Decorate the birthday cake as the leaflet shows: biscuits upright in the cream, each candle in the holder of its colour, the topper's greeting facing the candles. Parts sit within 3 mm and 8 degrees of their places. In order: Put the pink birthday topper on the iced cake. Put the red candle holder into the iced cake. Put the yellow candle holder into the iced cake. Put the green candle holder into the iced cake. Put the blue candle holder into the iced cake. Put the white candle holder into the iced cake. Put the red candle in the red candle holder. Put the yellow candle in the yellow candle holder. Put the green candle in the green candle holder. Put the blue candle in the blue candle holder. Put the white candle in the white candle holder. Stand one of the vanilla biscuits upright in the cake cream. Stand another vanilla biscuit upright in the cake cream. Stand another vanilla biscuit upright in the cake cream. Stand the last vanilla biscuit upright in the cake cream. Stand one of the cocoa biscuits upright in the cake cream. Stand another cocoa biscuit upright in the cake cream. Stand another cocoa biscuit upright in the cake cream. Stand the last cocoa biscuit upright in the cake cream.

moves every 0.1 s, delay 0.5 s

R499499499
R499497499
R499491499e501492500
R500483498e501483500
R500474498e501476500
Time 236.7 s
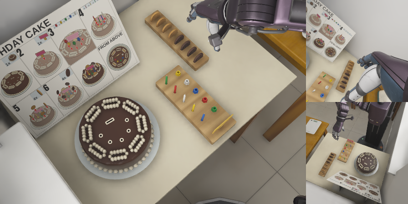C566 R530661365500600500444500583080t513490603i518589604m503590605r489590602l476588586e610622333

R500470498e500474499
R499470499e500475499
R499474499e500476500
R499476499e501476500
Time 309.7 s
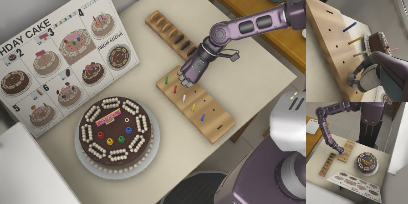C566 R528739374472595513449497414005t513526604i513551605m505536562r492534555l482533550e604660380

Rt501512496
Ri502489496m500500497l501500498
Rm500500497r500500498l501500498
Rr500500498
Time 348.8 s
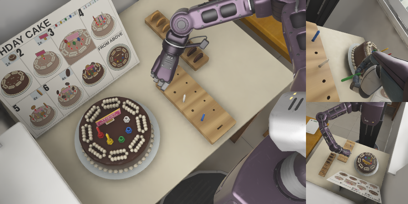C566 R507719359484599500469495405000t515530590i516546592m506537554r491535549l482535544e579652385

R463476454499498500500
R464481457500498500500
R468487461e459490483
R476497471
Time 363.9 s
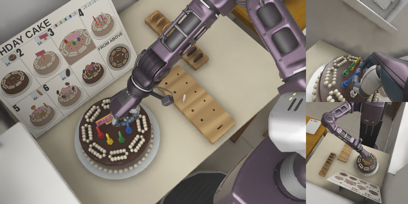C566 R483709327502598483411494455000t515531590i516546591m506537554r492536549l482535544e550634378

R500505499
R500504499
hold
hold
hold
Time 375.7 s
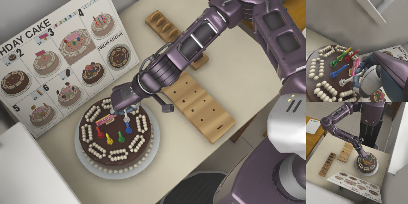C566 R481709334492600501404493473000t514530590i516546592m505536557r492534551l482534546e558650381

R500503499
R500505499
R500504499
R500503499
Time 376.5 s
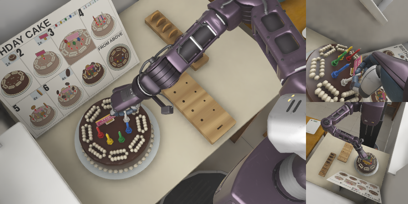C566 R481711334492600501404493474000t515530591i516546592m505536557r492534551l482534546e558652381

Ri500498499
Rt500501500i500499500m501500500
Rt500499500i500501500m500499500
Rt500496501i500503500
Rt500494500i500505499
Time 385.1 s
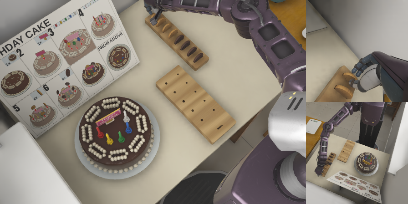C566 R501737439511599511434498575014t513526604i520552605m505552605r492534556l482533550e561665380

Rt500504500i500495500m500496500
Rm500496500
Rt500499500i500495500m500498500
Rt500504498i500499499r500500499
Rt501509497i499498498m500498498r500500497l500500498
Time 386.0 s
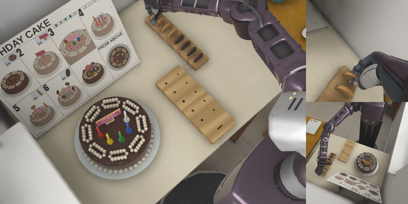C566 R501737439510599512434498575004t513529605i520546606m505546605r492534556l482533550e560665380

Rr500500498l500500498
hold
R500496499r500500498l500500498
R500489499
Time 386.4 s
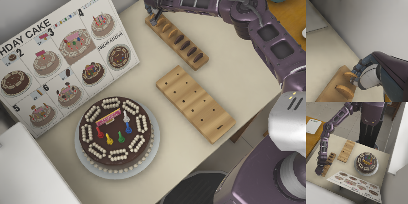C566 R501737439510599512434498575003t513531604i520547605m505547605r492534553l482533548e560665380

R500479494
R500471487e518476509
R498467474r500501499l500501499
R494467459500498500500
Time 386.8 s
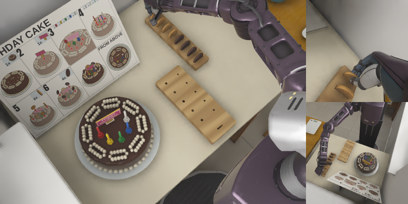C566 R501737439510599512434498575003t513531604i520547605m505547605r492534551l482533546e560665380

R488470447500497500500
R484474441500496499500
R480478440499496499500e500486501
R478480440499495499500e492488500
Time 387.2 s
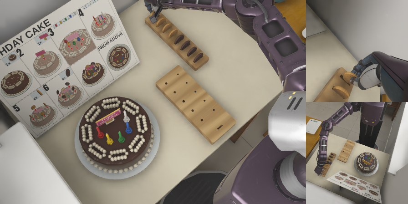C566 R501731438510599512434498575003t513531604i520547605m505547605r492534549l482533545e564661382

R475482440499495500500e486491499
R473483440500494500500e479494497
R472485440500494500500e476493496
R471485440500494500500
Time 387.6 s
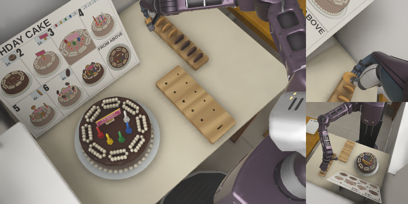C566 R498720421510599513432497573003t513531604i520547605m505547605r492535549l482534544e571653384

R471488441499494499500
R469487442499494500500e462489489
R469489442500495500500
R469490442500495500500
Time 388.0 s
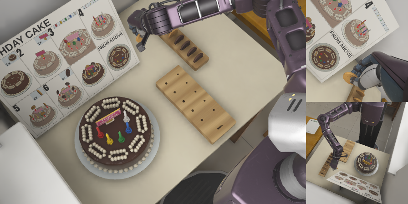C566 R489714399509599513427498569003t513531604i520547605m505547605r492535549l482534544e567649384

R469492442500495499500
R468493443499495499500
R469495445500497500500
R471498448500498501500
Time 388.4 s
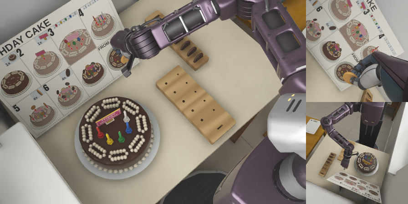C566 R478709378509599513422498563003t513531604i520547605m505547605r492535549l482534544e555647381

R476503456
R483507468500499500500t500506498i500496499m500496498r500501499l500501500
R491509482500499500500
R497509492
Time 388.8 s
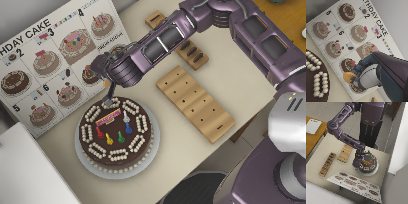C566 R467705356508599514418499558003t513531604i520547605m505547605r492535549l482534544e539646373

R500507498
hold
hold
hold
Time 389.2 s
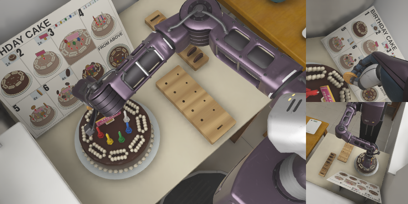C566 R458706340508599514417499556003t513531604i520547605m505547605r492535548l482534544e526649363

Re488453487
Re488453487
R501500499
hold
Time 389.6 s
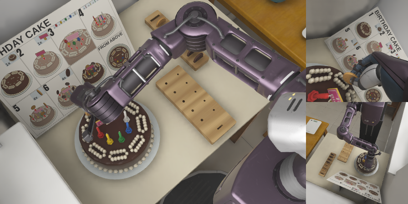C566 R457709338507599514417498556003t513531604i520546605m506547605r492536548l482535544e525650361

hold
R501501499502501502500
R501502498503501504500e500498500
R501503498
R500503498502500503500e496493497
R500505499e497493497
R500506499e498493498
R500506499e497495497
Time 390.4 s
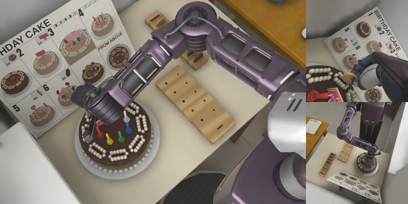C566 R457709338506599515417497556003t513531604i520546605m506547605r492536548l482535544e525651362

R501508499e498497498
R500507499e498496498
R500506499e497495497
R500505498
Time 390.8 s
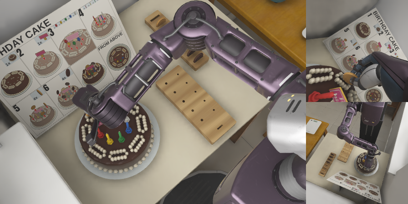C566 R457711338503598517418493556003t513531604i520546605m506547605r492536548l482535544e524649361

Rt501507498
hold
hold
Rt501503499i499498499m500498499
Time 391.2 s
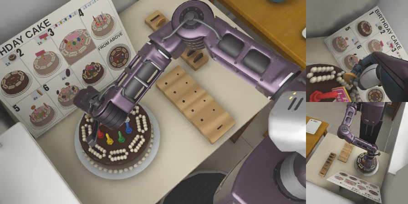C566 R457714338503598517418492556003t513531604i520546605m506547605r492536548l482535544e523647360

Rt499500500i500499500m500499500
Rt500498500i500502500m500502500
Rt500496500i500504500m500504500
Ri500504500m500504500
Rt500499500i500505500m500503500r500500501l500500501
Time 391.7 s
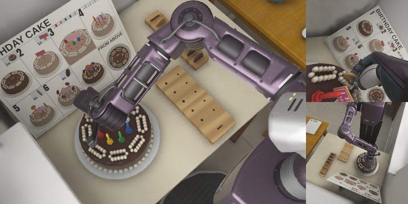C566 R457714338503598517418492556003t513531604i520546605m506547605r492536548l482535544e523647359

Ri500503500m500502500l501498502
Rt500499500r500499505l500499502
Rt500499500l501498503
hold
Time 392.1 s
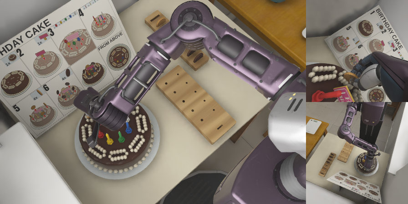C566 R457715338503598517418493556008t513528604i520549605m506549605r492536548l482535544e523647359

Rr500500502l501499502
Rr500500502
Rl500500501
R501498499l500500501
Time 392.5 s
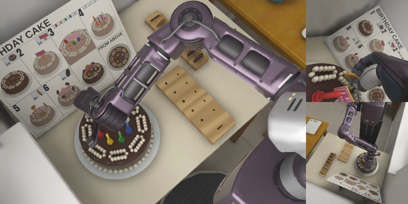C566 R457715338503598517418493556012t513527604i520552605m506552605r492535550l482534546e523647359

R501493499r500499501l500500501
R501486501
R503483506e503475502
R508483514l500501501
R516487528499501500500
R523492540498502500500
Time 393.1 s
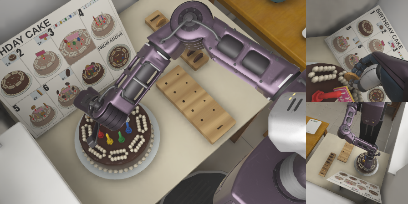C566 R457715338503598517418493556013t513526604i520553605m506552605r492534555l482532549e523647359

R527498550498504500500e537495530
R529502554498504500500e542497530
R530504554498504501500
R530506554497505501500
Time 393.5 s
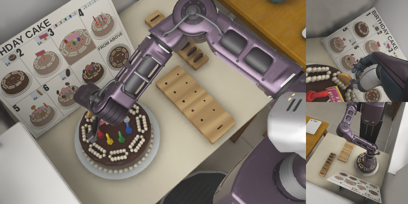C566 R458709340502598517418492556013t513526604i520553605m506552605r492534555l482532550e524640360

R530508555497505501500
R530509555497506501500
R530510554497505501500
R529510553497506501500
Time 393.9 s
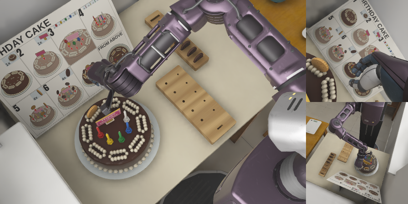C566 R468708360503599514420494560013t513526604i520553605m506552605r492533555l482533550e541638374

R529510554497505502500e533504508
R529510554497505502500
R529511553497505502500
R529511553498505501500
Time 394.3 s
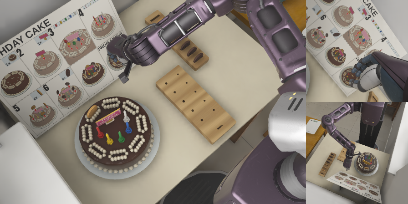C566 R479711381502599510425495565013t513526604i520553605m506552605r492533555l482533550e557641381

R529513553498505501500
R529513553498504501500e513508501
R528513550499503501500e506508501
R525513544500502501500e502508500
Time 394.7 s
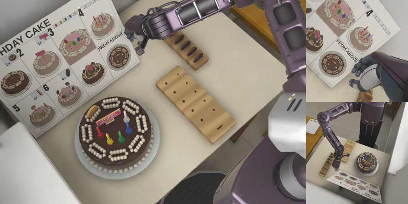C566 R489715399501600506428497570013t513526604i520553605m506552605r492533555l482533550e566642384

R518513531
R511513520
R504510509
R501508502
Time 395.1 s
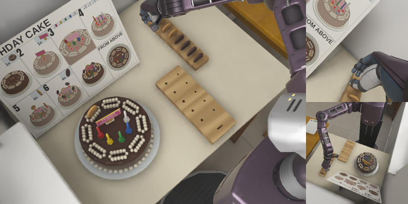C566 R500720421500600501433499574013t513526604i520553605m506552605r492533555l482533550e574646385

R500504499
hold
hold
hold
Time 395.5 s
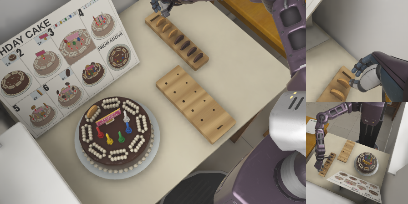C566 R506725433499600501434498575013t513526604i520553605m506552605r492533555l482533550e573649385

hold
hold
R499499498
hold
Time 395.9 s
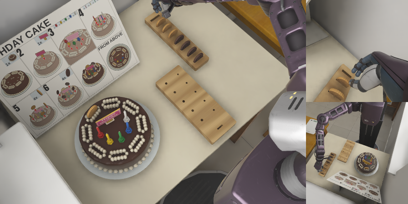C566 R507727434499600502434498575013t513526604i520553605m506552605r492533555l482533550e573651384

R499498498
hold
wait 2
R501503498500501500500
R501507498
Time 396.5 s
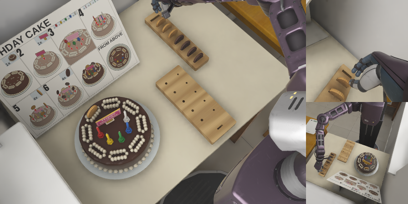C566 R507727433499600502434498575013t513526604i520553605m506552605r492533555l482533550e573651384

R501512498
R500514499500501500500e499514498
R500516499
R500517499
R500514499
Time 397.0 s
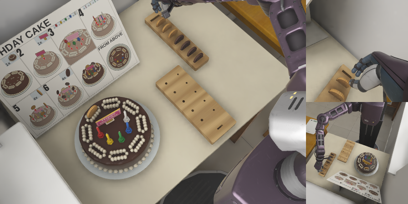C566 R507727433499600502434498575013t513526604i520553605m506552605r492533555l482533550e573651384

R500511498
R500505499
hold
hold
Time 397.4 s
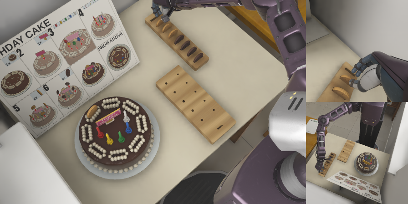C566 R507733433499600501435499576013t513526604i520553605m506552605r492533555l482533550e572655384

hold
Rt500504500i500495500m499496500
hold
Ri500494500m500496501
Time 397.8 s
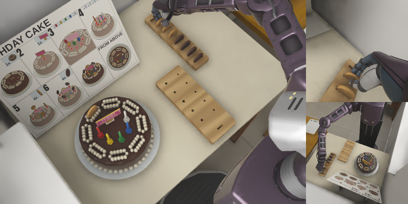C566 R507737433499600501435498576013t513526604i520553605m506552605r492533555l482533550e570659383

Rt500504501i500494500m500496501
Rt500504500i500494500m500495500
Rt500501499i499498499
Rt500506497i499497498m500498498r500500499l500500499
Rt501510497i498496498m500497498r500500498l500500498
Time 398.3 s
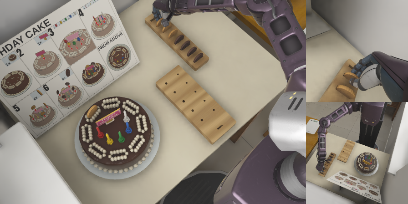C566 R507737433499600501435498576006t513529604i520548606m505549605r492533555l482533550e570659383

Rt501511497i499498498m500498498r500500497
Rt501510497i499498498l501500498
Rt501509497i500498498r500500498l501500498
Ri500498498r500500498
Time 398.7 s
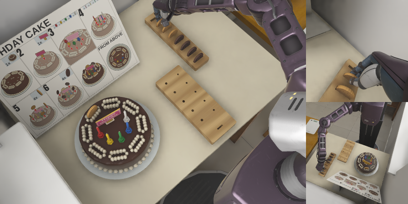C566 R507737433499600501435498576003t513528605i520544606m505545606r492533555l482533550e570659383

hold
R500498498i499498498m500498499r500500498l500500498
R500493498
R500486498
R499476494500501500500
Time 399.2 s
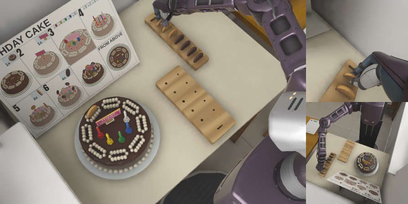C566 R507737433499600501435498576003t513529605i520544606m506545605r492533552l483533547e570659383

R497469486500503500500i500498498r499501499l500501499
R493465472499509500500
R489466459500514500500e511478502
R487471453500519500500e501482501
R487476452500521500500e494487500
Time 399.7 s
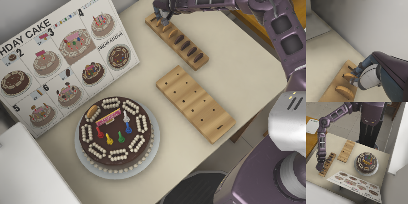C566 R507735433499600501436498576003t512529605i519544606m506546605r492533550l482533545e572656384

R488481453500521500500e486490500
R489484455500521500500
R489486456500521499500
R488487457499522499500
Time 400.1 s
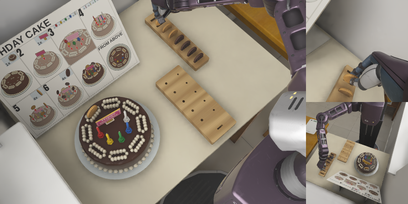C566 R504723422499600501445498584002t512530604i520543606m506546605r491534549l482534544e576648385

R488488457499521499500
R488489457499522500500e454468487
R489490457499522500500t503509497m499497499r500501499e446455480
R489490458500522499500e444451473
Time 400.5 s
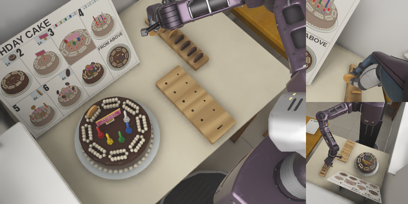C566 R501716408499600502467498594002t512530604i520543606m506546605r491534549l482534544e572646384

R490491457500522499500e448462469
R490490457500522499500e451468465
R489490455500522499500e454473462
R488491452499522499500e456478459
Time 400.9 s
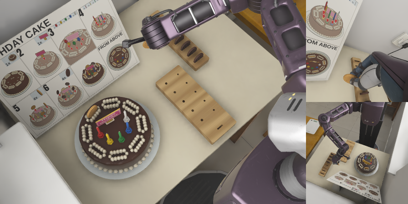C566 R497712392499600501493499600002t512530604i520543606m506546605r491534549l482534544e560642382

R486492447499521499500e458482456
R485494444499521500500e460487453
R486497444500517500500e465492455
R488501450500512500500e472497461
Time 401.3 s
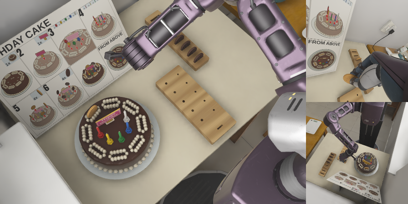C566 R492708375499600502524498597003t512530604i520543606m505546605r492535548l482534544e537624368

R491505464500506499500e480503473
R494509478
R497510490
R500509496499500500500
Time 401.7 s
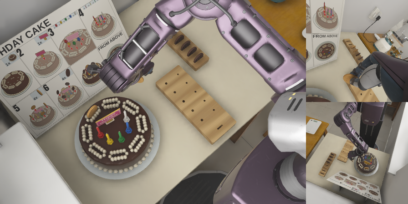C566 R488705359500600502547499588003t512530604i520543606m505546605r492535548l482534544e525619355

hold
hold
R500500499
hold
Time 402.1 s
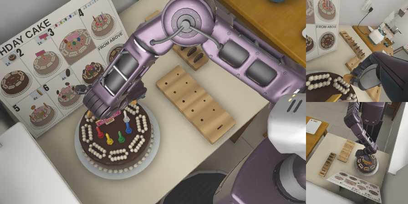C566 R485707344501600502556498583003t512530604i520543606m505546605r492535548l482534544e517620344

hold
R500500500501505500500
R500501500502510499500e495501491
R500502500502510499500
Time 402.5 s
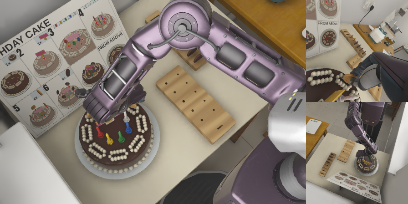C566 R485709344501600501556499583003t512530604i520544606m505546605r492535548l482534544e516621344

R500502499501506499500
R500503500501503500500
R500505500
R500507499
R500507498
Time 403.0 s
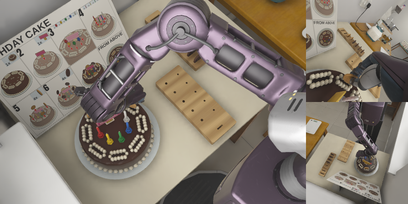C566 R485710344502600502562497578003t512530604i520544606m505546605r492535548l482534544e515622343

R501507499
R501507499
hold
R500502499
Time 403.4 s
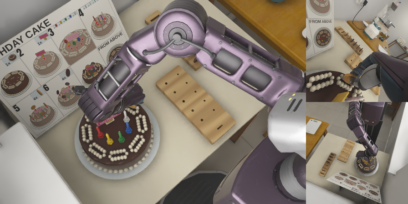C566 R484711344502600503566496575003t512530604i520544606m505546605r492535548l482534544e514623341

hold
hold
hold
hold
